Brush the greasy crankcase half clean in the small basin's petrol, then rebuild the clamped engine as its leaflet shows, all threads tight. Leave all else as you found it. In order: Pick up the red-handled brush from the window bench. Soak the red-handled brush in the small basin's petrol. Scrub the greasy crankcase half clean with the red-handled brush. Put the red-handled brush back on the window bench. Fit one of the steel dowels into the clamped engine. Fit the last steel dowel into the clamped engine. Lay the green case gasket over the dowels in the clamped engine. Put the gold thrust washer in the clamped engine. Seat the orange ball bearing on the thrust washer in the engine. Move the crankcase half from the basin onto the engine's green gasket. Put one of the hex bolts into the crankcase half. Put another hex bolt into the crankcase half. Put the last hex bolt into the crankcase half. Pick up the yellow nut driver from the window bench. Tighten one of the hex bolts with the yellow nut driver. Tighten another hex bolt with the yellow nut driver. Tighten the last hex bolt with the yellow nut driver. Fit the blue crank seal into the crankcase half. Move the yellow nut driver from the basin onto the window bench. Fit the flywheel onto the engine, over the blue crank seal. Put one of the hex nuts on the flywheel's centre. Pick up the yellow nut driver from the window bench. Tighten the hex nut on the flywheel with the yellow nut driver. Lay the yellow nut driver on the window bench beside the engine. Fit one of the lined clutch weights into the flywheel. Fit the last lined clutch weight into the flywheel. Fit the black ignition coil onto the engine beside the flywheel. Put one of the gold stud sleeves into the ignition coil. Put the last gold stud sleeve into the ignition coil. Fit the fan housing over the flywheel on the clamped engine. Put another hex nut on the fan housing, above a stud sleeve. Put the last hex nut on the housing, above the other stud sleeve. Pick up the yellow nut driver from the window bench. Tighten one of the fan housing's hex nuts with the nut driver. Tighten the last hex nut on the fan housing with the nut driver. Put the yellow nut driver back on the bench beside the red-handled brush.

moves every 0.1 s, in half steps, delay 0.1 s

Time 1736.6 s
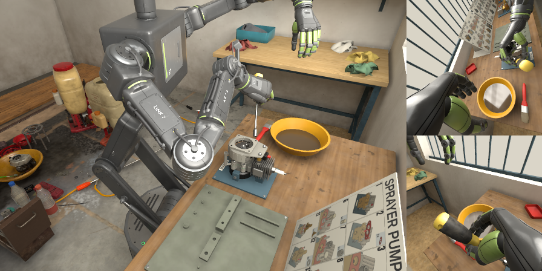C537 R547609456509578561598503482019t515531624i523563625m506565625r490543556l478542551e492600364 L586580486500600500490500600059t515490625i521416626m504416626r487416621l473414609e540548566

R497544552467520507500
R497548548467520509500
R497552544469520509500e550496596
R498554540469520509500e545484589
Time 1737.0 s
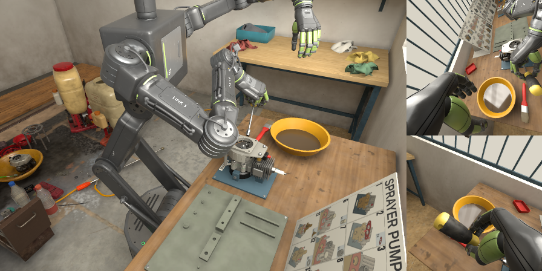C537 R548622469512593536594502465019t515531624i523563625m506565625r490543556l478542551e508601385 L586580486500600500491500600059t515490625i521416626m504416626r487416621l473414609e540548566

R497556534469520511500e542470583
R499558528471520513500e534466580
R500562520470520515500e520486578
R500564516472520515500e506508577
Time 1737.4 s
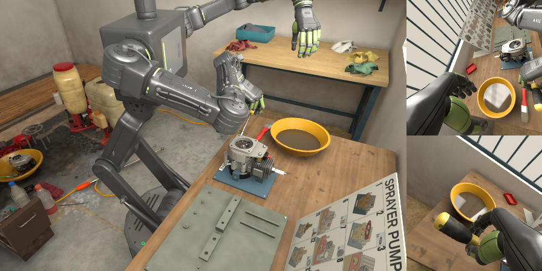C537 R548636476506599512587500450019t515531624i523563625m506565625r490543556l478542551e516596404 L586580485500600500491500600059t515490625i521416626m504416626r487416621l473414609e540548566

R499562512474518515500e499516570
R499554508478516514500e496514560
R498530504487510509500
hold
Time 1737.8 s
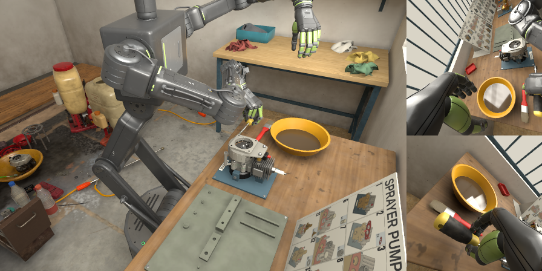C537 R548649478495600493580500439019t515531624i523563625m506565625r490543556l478542551e517599419 L586580486500600500491500600059t515490625i521416626m504416626r487416621l473414609e540548566

Rt502526490m500487494
hold
hold
hold
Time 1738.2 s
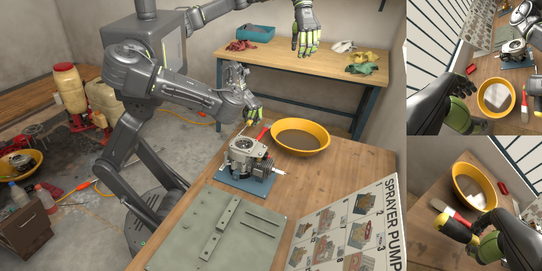C537 R547649478495600493579500439019t515530624i523563625m506565625r490543556l478542551e517599421 L586580485500600500491500600059t515490625i521416626m504416626r487416621l473414609e540548566

R498496498 L498498498
R498496496 L496498496
hold
R498498498
